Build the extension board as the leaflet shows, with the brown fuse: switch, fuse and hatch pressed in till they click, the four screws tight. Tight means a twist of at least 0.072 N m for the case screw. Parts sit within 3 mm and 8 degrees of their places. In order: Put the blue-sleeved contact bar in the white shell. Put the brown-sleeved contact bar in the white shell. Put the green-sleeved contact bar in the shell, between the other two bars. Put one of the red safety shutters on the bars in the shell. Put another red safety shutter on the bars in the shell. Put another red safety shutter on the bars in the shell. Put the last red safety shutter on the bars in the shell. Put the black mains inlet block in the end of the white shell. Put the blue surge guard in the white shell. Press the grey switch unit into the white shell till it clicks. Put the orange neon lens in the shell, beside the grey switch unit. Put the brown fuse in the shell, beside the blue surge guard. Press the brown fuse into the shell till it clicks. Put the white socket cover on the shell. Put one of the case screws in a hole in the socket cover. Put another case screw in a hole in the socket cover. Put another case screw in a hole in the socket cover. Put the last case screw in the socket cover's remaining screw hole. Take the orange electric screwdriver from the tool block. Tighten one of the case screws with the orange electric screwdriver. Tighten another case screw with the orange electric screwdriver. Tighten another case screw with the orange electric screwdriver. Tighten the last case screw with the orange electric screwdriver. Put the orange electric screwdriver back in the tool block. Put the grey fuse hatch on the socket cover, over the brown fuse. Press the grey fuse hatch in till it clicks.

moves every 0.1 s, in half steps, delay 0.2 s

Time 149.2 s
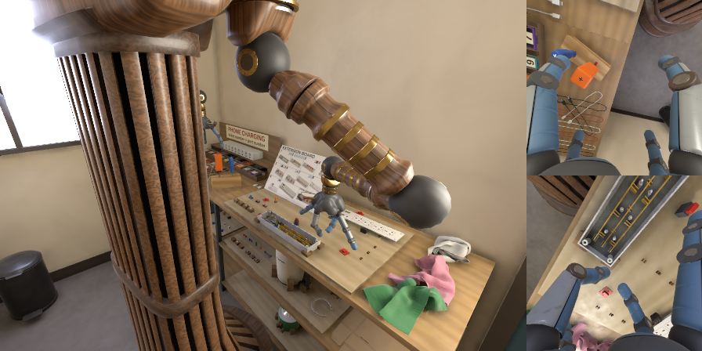C522 R565648459499600500585501553028t500476679i644500659m500523679r354500657e578558356 L410596607500600500516500401195t500610679i610500679m500390679r390500679e325532546

R552518468e503484484
R525520482
R510514492
R503506497
hold
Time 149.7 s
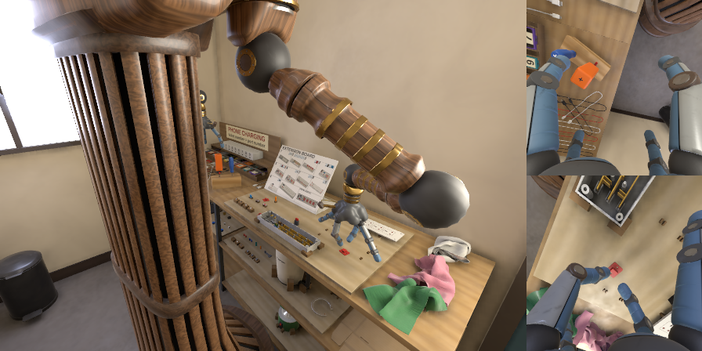C522 R582652450500600500587500549028t500476679i644500659m500523679r354500657e578553349 L410596607500600500516500401195t500610679i610500679m500390679r390500679e326532546

hold
hold
R499512498500502500500
R500524500
R498530501
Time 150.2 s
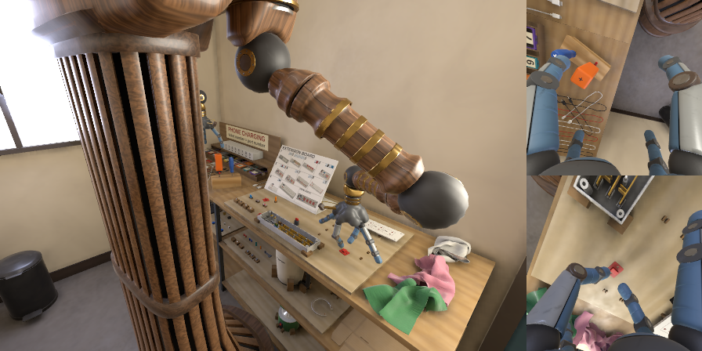C522 R582653449500600500587500549028t500476679i644500659m500523679r354500657e577553349 L410596607500600500516500401195t500610679i610500679m500390679r390500679e325532546

R497532499
R499526496
R499516498
R499506498
hold
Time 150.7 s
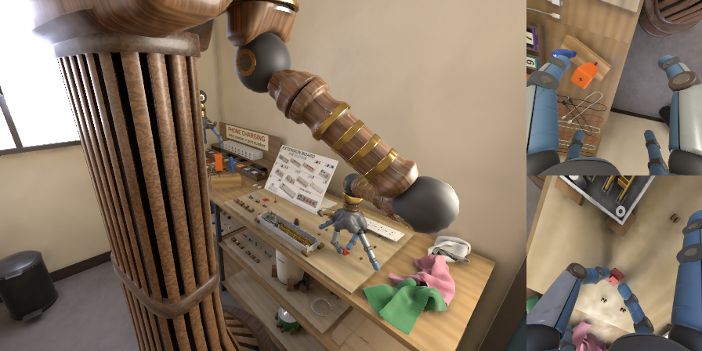C522 R582661449500600500588500548028t500476679i644500659m500523679r354500657e576557351 L410596607500600500516500401195t500610679i610500679m500390679r390500679e325532546

Rt500503500i502500498m500498500
Rt500506500m500495500
hold
Rt500506500i502500498m500495500
Rt500506500m500495500
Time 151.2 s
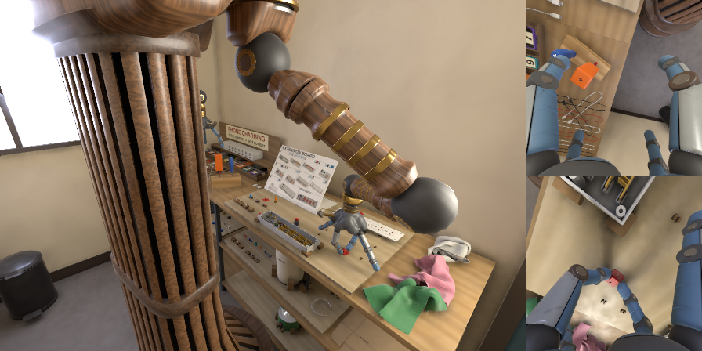C522 R582661450500600500588500548021t500480679i644500660m500521679r354500657e575557351 L410596607500600500516500401195t500610679i610500679m500390679r390500679e325532546

Rt500506500m500495500
Rt500503498i502500498m500496498r501500501
Rt500504496i499500501m500493495r506500505
Ri496500503r507500506
Rt500507497i495500504m500491496r508500506
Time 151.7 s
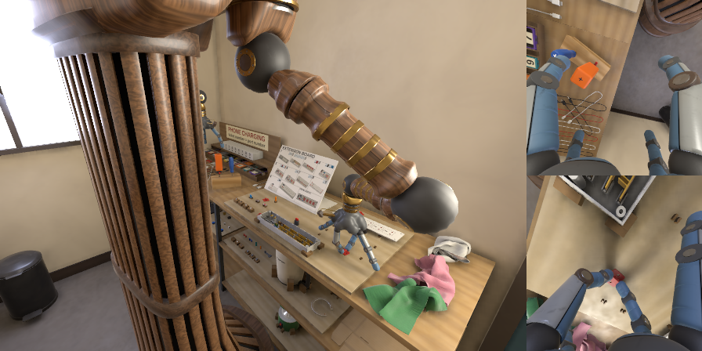C522 R582661450500600500588500548014t500484680i643500661m500518680r354500658e575557351 L410596607500600500516500401195t500610679i610500679m500390679r390500679e325532546

Ri495500504m500492497r508500506
R499494498i494500504r508500506
R499488498r508500505
R501480497i496500503m500491496r507500505
R501476497i495500503r505500503
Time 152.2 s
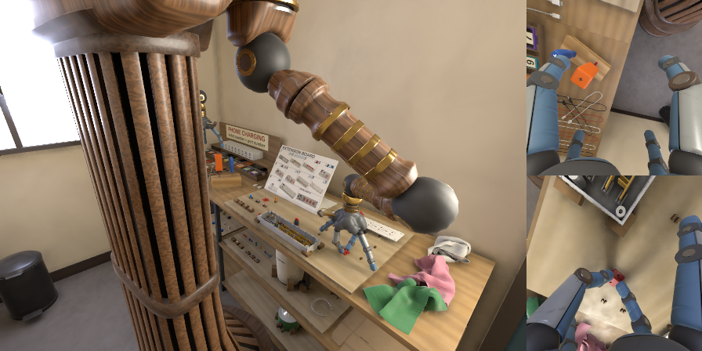C522 R582661450500600500588500548014t500485679i635500667m500518680r366500667e575557351 L410596607500600500516500401195t500610679i610500679m500390679r390500679e325532546

R499476498i495500503r504500502
R499478498i497500502
R499486498i497500502
R499494498
hold
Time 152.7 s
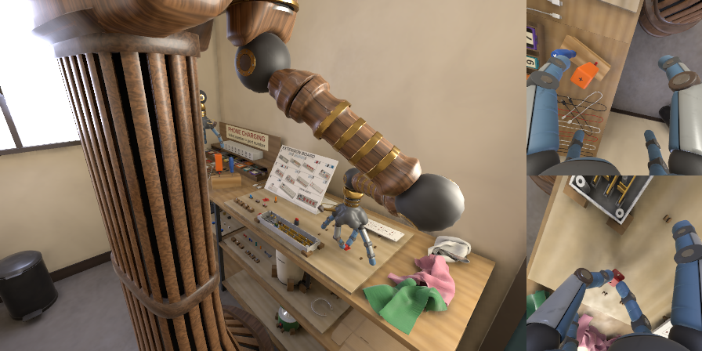C522 R582655449500600500588500548013t500485679i629500670m500518680r374500671e576555350 L410596607500600500516500401195t500610679i610500679m500390679r390500679e325532546

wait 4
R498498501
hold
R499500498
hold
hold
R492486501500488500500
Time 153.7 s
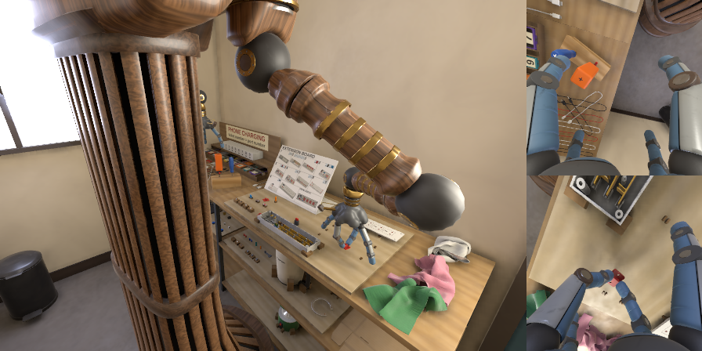C522 R582655450500600500588500548013t500485679i627500672m500518680r374500671e577555350 L410596607500600500516500401195t500610679i610500679m500390679r390500679e325532546

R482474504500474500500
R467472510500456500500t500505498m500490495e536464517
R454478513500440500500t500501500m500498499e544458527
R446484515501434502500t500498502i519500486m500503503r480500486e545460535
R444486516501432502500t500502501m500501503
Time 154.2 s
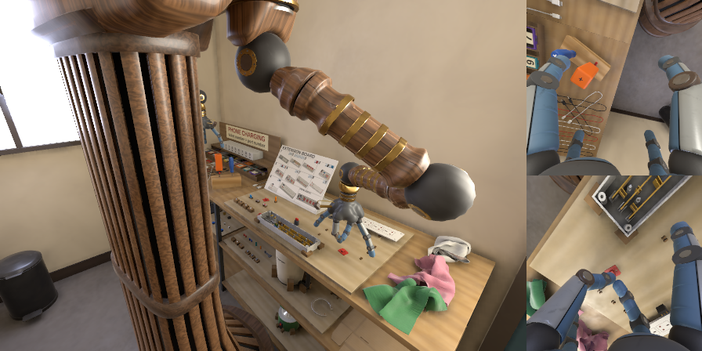C522 R577650452500600500573500569000t500490677i627500672m500509676r374500671e581550351 L410596607500600500516500401195t500610679i610500679m500390679r390500679e326532546

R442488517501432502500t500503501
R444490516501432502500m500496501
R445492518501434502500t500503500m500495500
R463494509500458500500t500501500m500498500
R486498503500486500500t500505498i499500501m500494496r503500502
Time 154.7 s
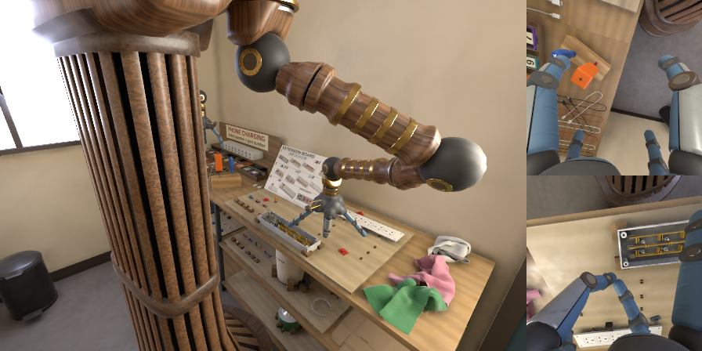C522 R562647457500600500516500599000t500492679i645500658m500510679r354500658e592540362 L410596607500600500516500401195t500610679i610500679m500390679r390500679e326532546

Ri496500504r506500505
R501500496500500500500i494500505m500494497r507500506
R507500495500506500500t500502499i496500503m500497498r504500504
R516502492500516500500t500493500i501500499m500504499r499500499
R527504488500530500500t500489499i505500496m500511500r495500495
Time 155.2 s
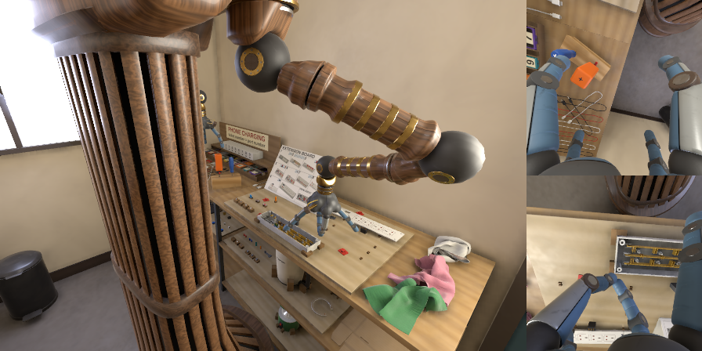C522 R558646457500600500503500600000t500494679i641500662m500509679r360500662e595538367 L410596607500600500516500401195t500610679i610500679m500390679r390500679e325532546

R539504484500546500500t500484501i505500495m500513500
R544506482502554499500t500488500i503500497m500511501r491500492
R544506482502558499500
R547506483500560500500
R547508483500560500500r497500497
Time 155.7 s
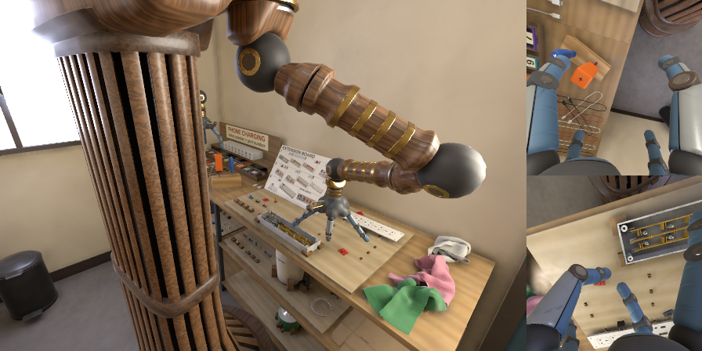C522 R568648454500600500540500591024t500478679i645500658m500522679r358500661e590543359 L410596607500600500516500401195t500610679i610500679m500390679r390500679e325532546

R545510484499558498500
R543512482499556498500
R533514486500544500500e476522487
R520516491500526500500
R511512494499512498500
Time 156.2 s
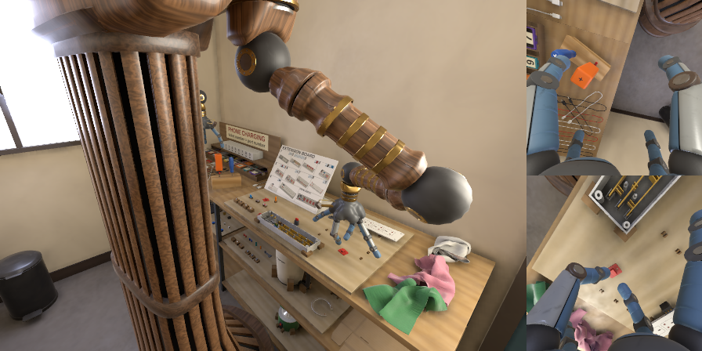C522 R580651450499600500583501556027t500476678i645500658m500523679r356500660e579552350 L410596607500600500516500401195t500610679i610500679m500390679r390500679e326532546

R505506496501506497500
hold
hold
R494510500500504500500
R491524503500508500500
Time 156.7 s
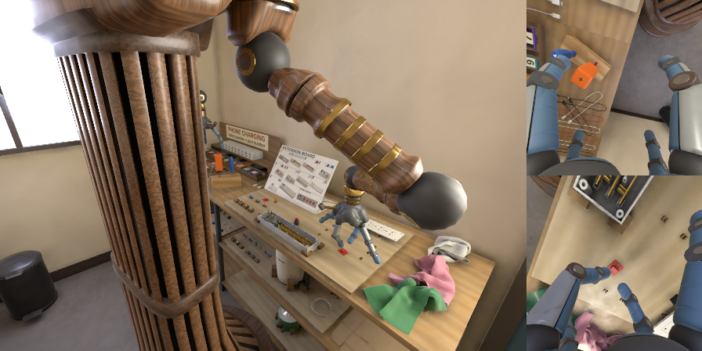C522 R582653449500600500588500548027t500476678i645500658m500523679r356500660e577554349 L410596607500600500516500401195t500610679i610500679m500390679r390500679e326532546

R492532503500506500500
R497532499
R499526498
R499516498
R499508498
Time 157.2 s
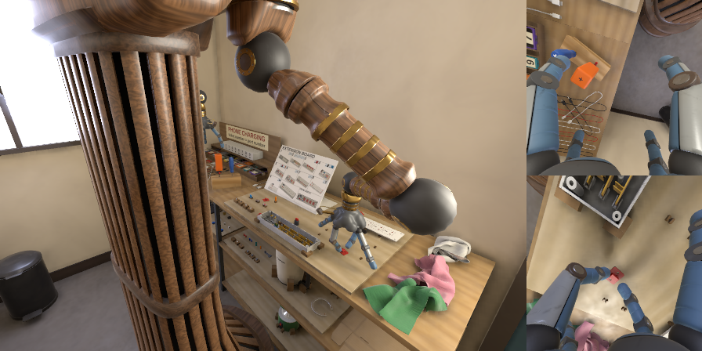C522 R581660450500600500589500545027t500476678i645500658m500523679r356500660e575558350 L410596607500600500516500401195t500610679i610500679m500390679r390500679e326532546

hold
hold
Rt500502500m500497500r498500498
Rt500504500m500495500
Rt500504500m500495500
Rt500504501m500494500r497500497
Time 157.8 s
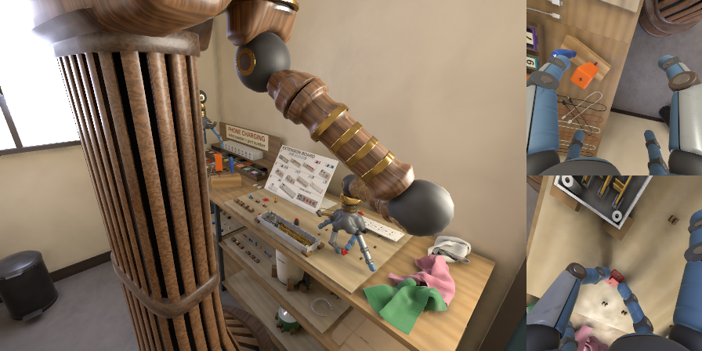C522 R581662450500600500589500545026t500477678i645500658m500523679r357500660e574559351 L410596607500600500516500401195t500610679i610500679m500390679r390500679e326532546

Rt500504500m500494499
Rt500505500m500494500
Rt500502499m500498499
R499500496500502500500t500504497i498500502m500493496r498500498
Rt500505497i494500505r501500501
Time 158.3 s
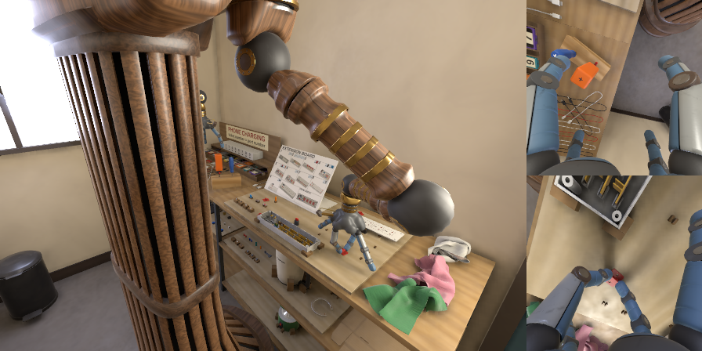C522 R581661450500600500589500545015t500482680i645500658m500517680r358500661e574559351 L410596607500600500516500401195t500610679i610500679m500390679r390500679e326532546

R501500497500500500500i492500506m500492496r503500503
Ri492500506r504500503
R499494498i492500506r504500503
R499488498r503500503
R499480498i494500504r505500503
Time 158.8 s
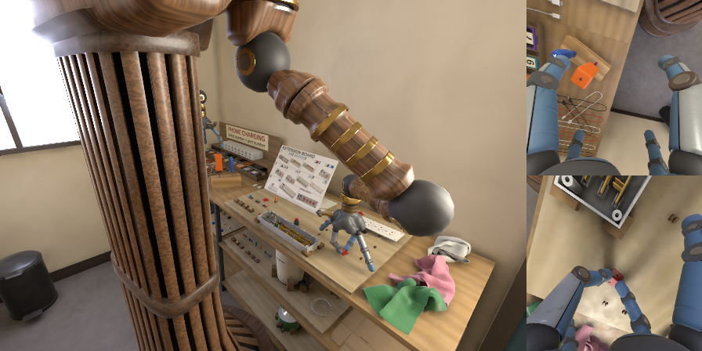C522 R581661450500600500590500544014t500482679i637500664m500516679r362500665e574559351 L410596607500600500516500401195t500610679i610500679m500390679r390500679e326532546

R499476498i493500505r503500502
R499474498i494500504r501500500
R499478498
R499486498
hold
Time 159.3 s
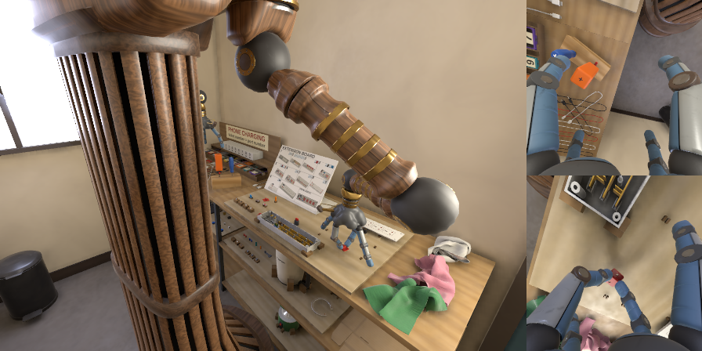C522 R581656450500600500590500544014t500482679i628500671m500516679r371500671e575557350 L410596607500600500516500401195t500610679i610500679m500390679r390500679e326532546

hold
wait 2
R497482499500486500500
R492468501500470500500
R479464506500454500500
R462468512501440502500e549452523
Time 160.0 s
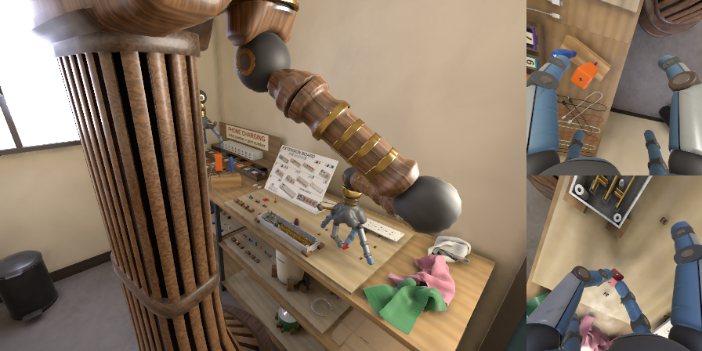C522 R581653450500600500588500548014t500482679i627500671m500516679r371500671e576555349 L410596607500600500516500401195t500610679i610500679m500390679r390500679e326532546

R452478515501434502500
R446490515499432503500
R442498517499430503500
R442502517501432502500
R444504516501432502500
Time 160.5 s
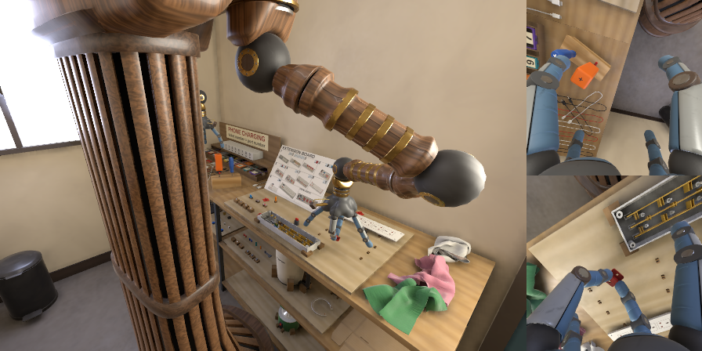C522 R572646453500600500555500584014t500482679i627500671m500516679r371500671e587544356 L410596607500600500516500401195t500610679i610500679m500390679r390500679e326532546

R444504516501432502500
R442506517501432504500
R447510517501432502500
R449512517503432501500e527480580
R448514515503438503500e522482577
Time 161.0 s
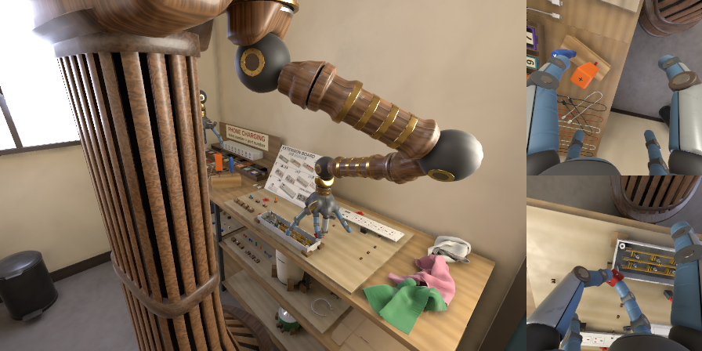C522 R555648458499600499485500599014t500482679i627500671m500516679r371500671e597538372 L410596607500600500516500401195t500610679i610500679m500390679r390500679e325532546

R463518509501456502500e513494559
R476522504501474502500
R487516500501488502500
hold
R499500498500500500500
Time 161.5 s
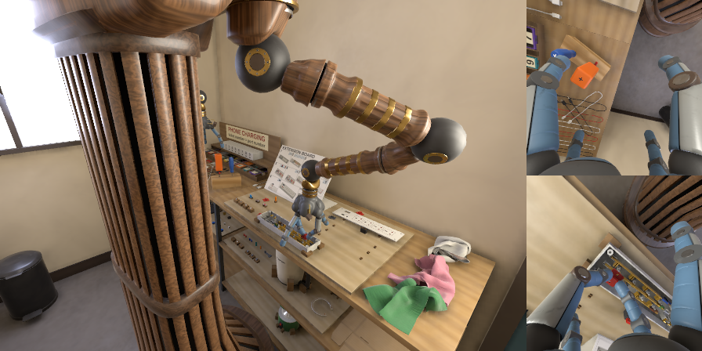C522 R544653462498600499440499580014t500482679i627500671m500516679r371500671e601535389 L410597607500600500516500401195t500610679i610500679m500390679r390500679e325532546

hold
hold
R501500497
hold
hold
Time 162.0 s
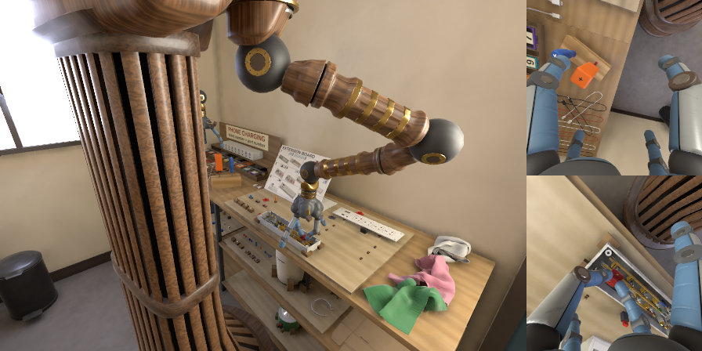C522 R543653463498600499439499579014t500482679i627500671m500516679r371500671e601536390 L410596607500600500516500401195t500610679i610500679m500390679r390500679e325532546

R501500496
hold
R501498496
hold
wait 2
R502508499
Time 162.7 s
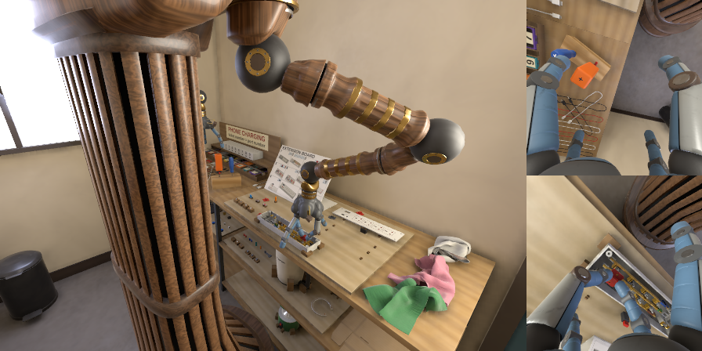C522 R543653462498600499439499579014t500482679i627500671m500516679r371500671e601535389 L410596607500600500516500401195t500610679i610500679m500390679r390500679e325532546

R502514499
R499512498501500502500
R499508498
R501506497
hold
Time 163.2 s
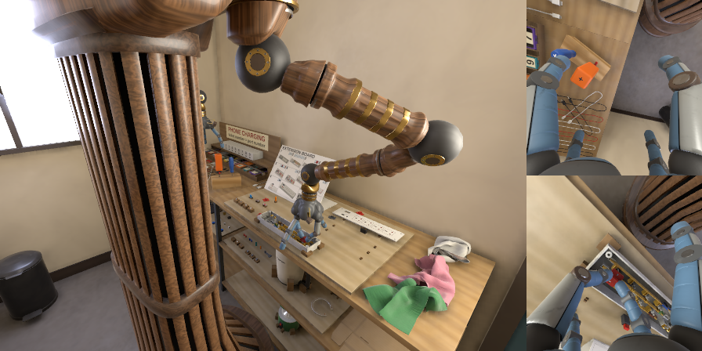C522 R543656462497600499439499579014t500482679i627500671m500516679r371500671e601537389 L410596607500600500516500401195t500610679i610500679m500390679r390500679e325532546

hold
R499502498
Rt500504498m499495497r495500497
Rt500501499m500498499r498500499
Rt500499500m500501500r501500500
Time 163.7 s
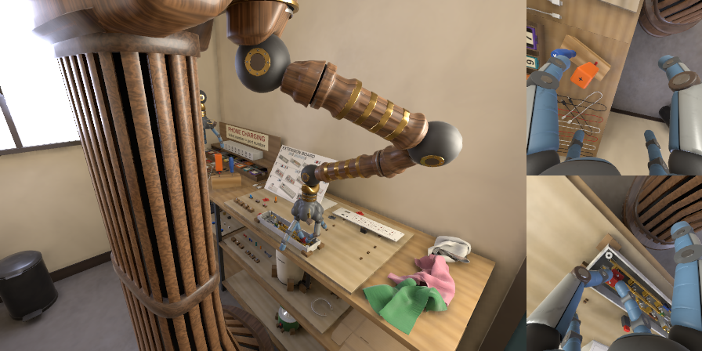C522 R543657462497600499439499579014t500482679i627500671m500516679r371500671e601537389 L410596607500600500516500401195t500610679i610500679m500390679r390500679e325532546

Rt500498500m500501500r502500501
Rt500498500m500502500r501500501
Rt500498500m500502500
Rt500497500m500503500
Rt500499500i508500495m500503500r493500495
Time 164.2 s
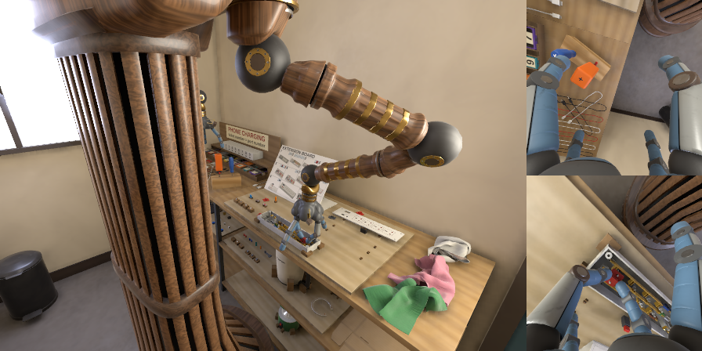C522 R543657462497600499439499579018t500480679i627500671m500517679r371500671e601537389 L410596607500600500516500401195t500610679i610500679m500390679r390500679e325532546

Ri513500491r490500492
Ri515500489r492500494
R501498497t500501500i511500491r492500493
R501486497i507500494r492500493
R505472496500502500500t500498500m500502500
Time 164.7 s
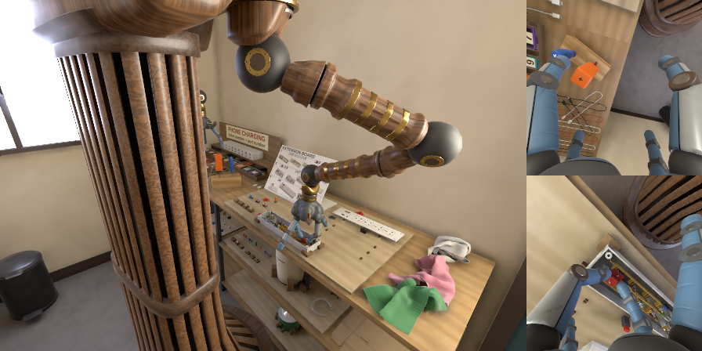C522 R543657462497600499439499579023t500479679i640500662m500521679r362500664e601537389 L410596607500600500516500401195t500610679i610500679m500390679r390500679e325532546

R530464495499512498500i502500498
R558462496499524498500r498500498
R580474503498538501500i501500499
R596488512497548499500
R598494524497554499500
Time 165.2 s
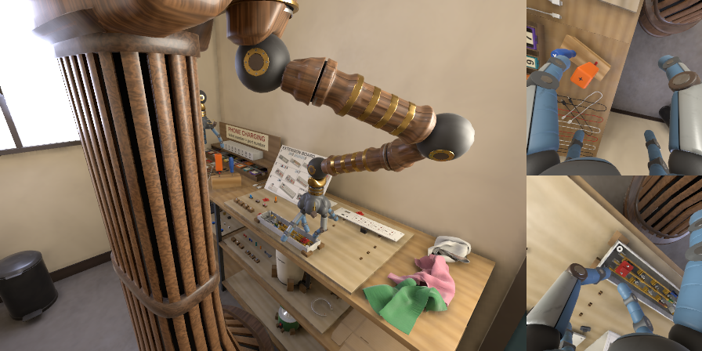C522 R552649462498600499450499587026t500477679i645500658m500523679r355500658e602532385 L410596607500600500516500401195t500610679i610500679m500390679r390500679e325532546

R595496533497556499500
R594498540499554496500
R592498543499554496500e497516520
R588498549499554496500e498516530
R587498551499554496500e499518539
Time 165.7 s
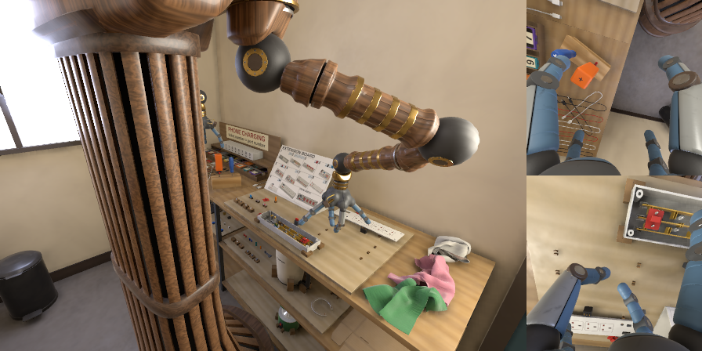C522 R578648471498600498499502600026t500477679i646500657m500523679r354500657e601533380 L410596607500600500516500401195t500610679i610500679m500390679r390500679e325532546

R584500555498554494500
R581500558500554494500
R578500563500554494500
R575500566501554496500e498514571
R570500570500554494500
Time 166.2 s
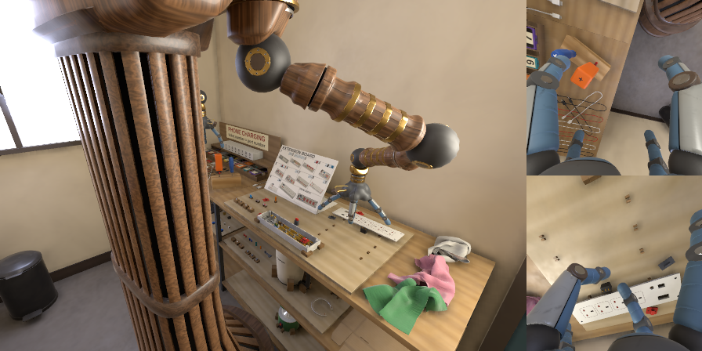C522 R599648485499600496545504589026t500477679i646500657m500523679r354500657e600539390 L410596607500600500516500401195t500610679i610500679m500390679r390500679e325532546

R567502573500554494500
R560504578500554494500
R557504581500554494500e485506604
R548510585502548493500e481500611
R538512582502540493500
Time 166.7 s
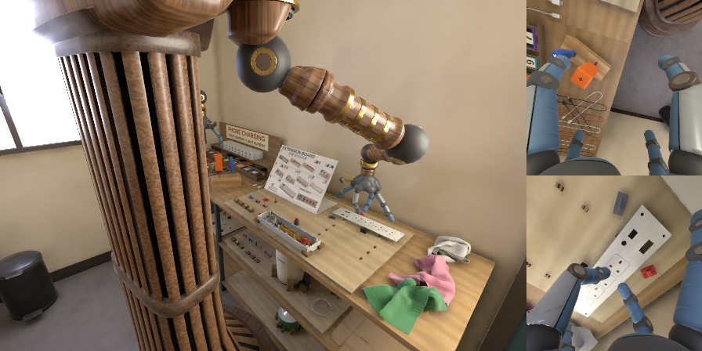C522 R620649507499600495587504549026t500477679i646500657m500523679r354500657e598543412 L410596607500600500516500401195t500610679i610500679m500390679r390500679e325532546

R520516561500526494500
R507516538502510495500
R502510518
hold
R499500498501500497500
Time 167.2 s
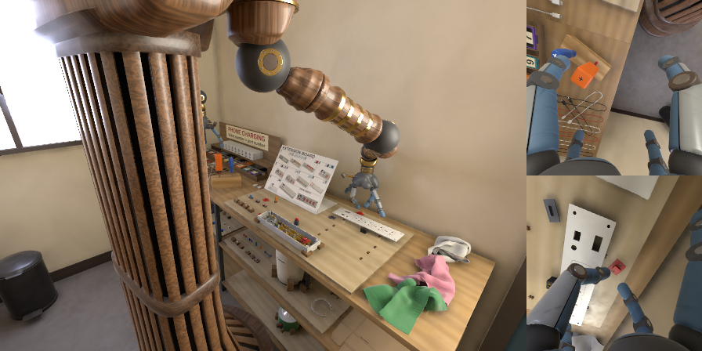C522 R627653524500600495597501525026t500477679i646500657m500523679r354500657e592544436 L410597607500600500516500401195t500610679i610500679m500390679r390500679e325532546

hold
hold
hold
hold
R497510499500496500500
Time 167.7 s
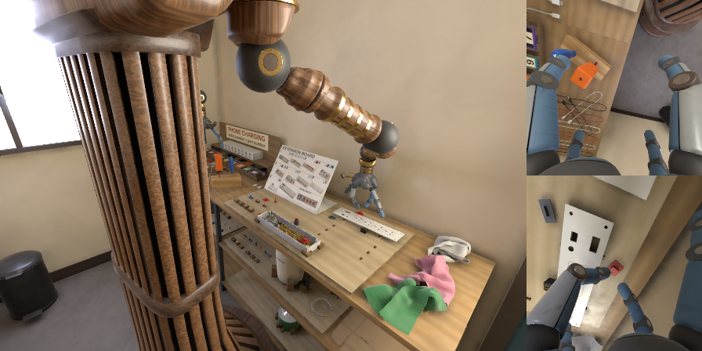C522 R627653525501600495597500525026t500477679i646500657m500523679r354500657e591544437 L410596607500600500516500401195t500610679i610500679m500390679r390500679e325532546

R496522499500494500500
R494530500500496500500
R497530499500498500500
R499524498
R501516496
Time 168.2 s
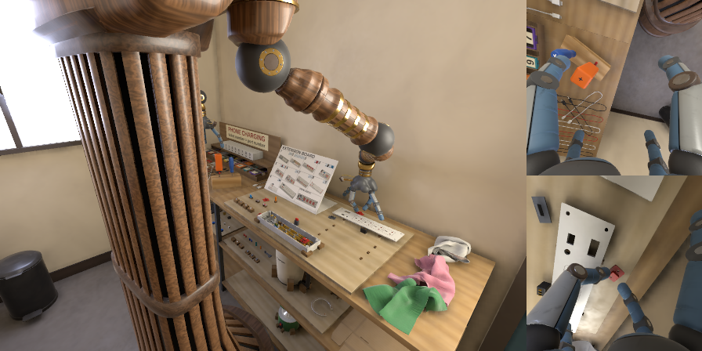C522 R626658525501600495596500528026t500477679i646500657m500523679r354500657e589546439 L410596607500600500516500401195t500610679i610500679m500390679r390500679e325532546

hold
hold
hold
Rt500503500m500496500
Rt500506500m500494500
hold
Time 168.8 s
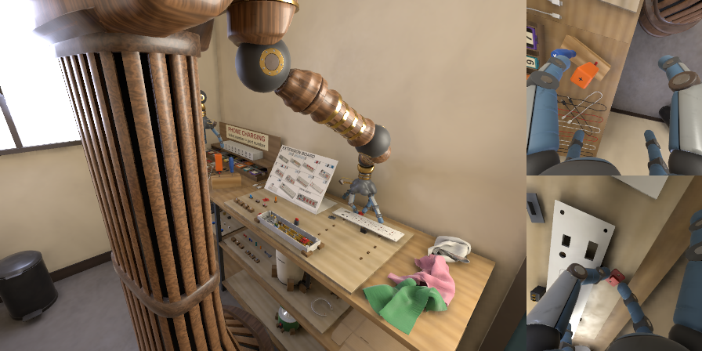C522 R626661525501600495596500528026t500477679i646500657m500523679r354500657e587548441 L410596607500600500516500401195t500610679i610500679m500390679r390500679e325532546

R499500498t500506499m500493499
Rt500506499m500493499
Rt500501499m500498499
Rt500504498i498500502m500493496r502500502
Rt500505497i495500504m500492495r505500505
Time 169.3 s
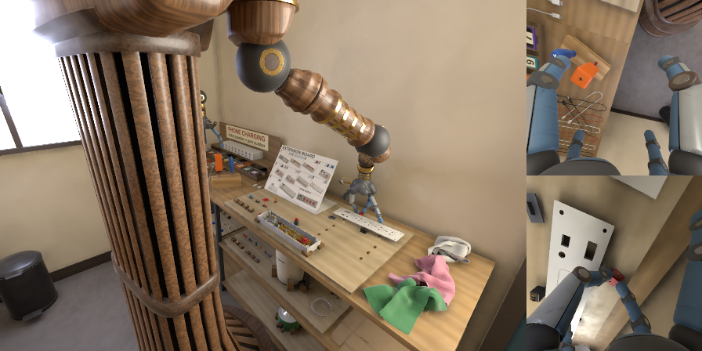C522 R627661525502600495596500528015t500483680i646500657m500517680r354500657e587548441 L410596607500600500516500401195t500610679i610500679m500390679r390500679e325532546

Rt500506497i493500506r507500506
Ri492500506r508500506
R499498496i493500505r507500506
R499494496i493500505m501493497r508500506
R499488496i494500504r508500505
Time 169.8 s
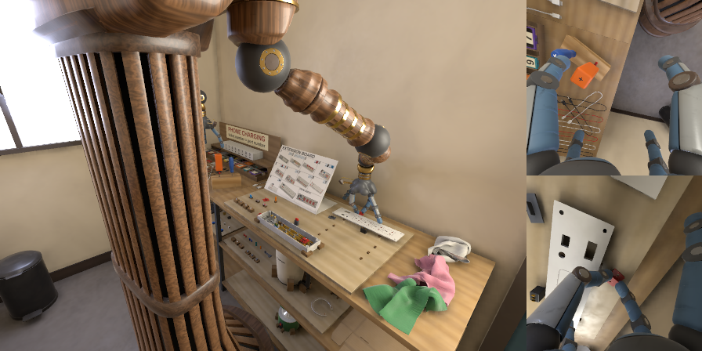C522 R626661525502600495596500528014t500483679i639500663m500516679r361500663e587548441 L410596607500600500516500401195t500610679i610500679m500390679r390500679e325532546

R501480497i495500504r502500501
R501474497i495500504e509484501
R501472496i495500503m500492496e509482501
R501476496
R499484498
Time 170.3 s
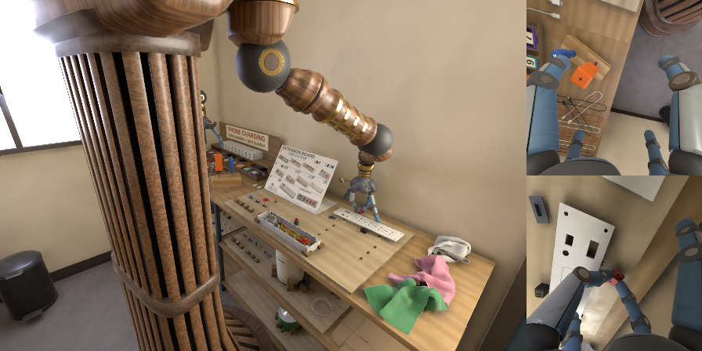C522 R626658525502600495596500528014t500483679i631500669m500517680r372500672e589546439 L410596607500600500516500401195t500610679i610500679m500390679r390500679e325532546

hold
hold
hold
R497488480500496500500
R490478461501488502500
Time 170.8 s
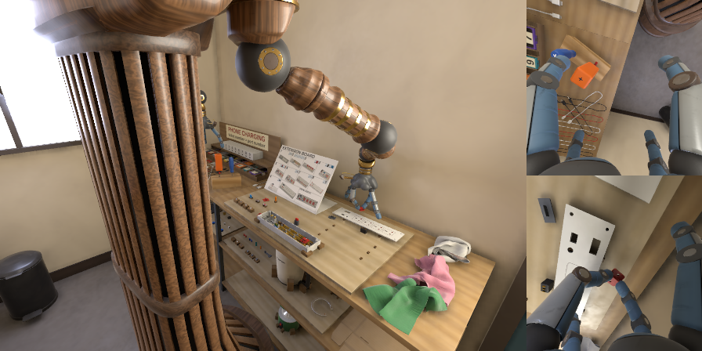C522 R626655525501600495596500528014t500483679i627500671m500517680r371500671e591544438 L410596607500600500516500401195t500610679i610500679m500390679r390500679e325532546

R477476436503470501500
R457482418501454502500e527496400
R440488411501448504500e523494400
R431492417501444504500e516492409
R425496423499444504500e509492420
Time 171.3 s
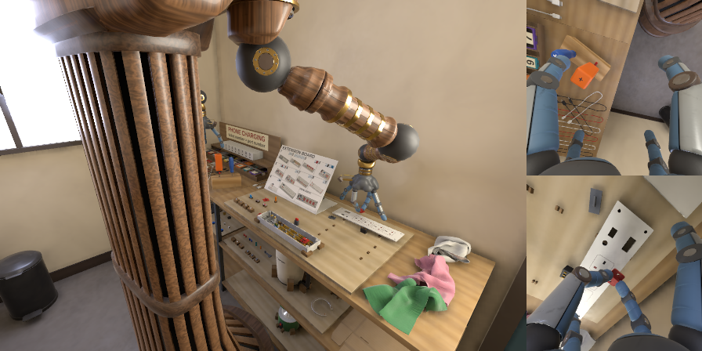C522 R619650511503600496585500552014t500483679i627500671m500517680r371500671e596544420 L410596607500600500516500401195t500610679i610500679m500390679r390500679e325532546

R419498430499444504500e507490431
R414498434499444503500e506488440
R413498436499444503500e505484449
R410498441499444503500i499500501m499492496e504484458
R407498444501444502500e505482468
